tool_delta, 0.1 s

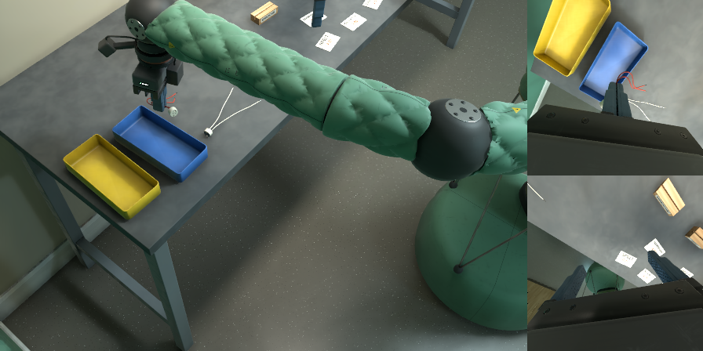R 120 774 1010, 0 100 0, -19 0 98, 110. L -185 787 717, -8 100 0, 26 3 96, 1. Camera 913, 2 82 57, 100 -2 0

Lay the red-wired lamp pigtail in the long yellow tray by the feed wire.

R500500500500500500500 L508472501500502481499
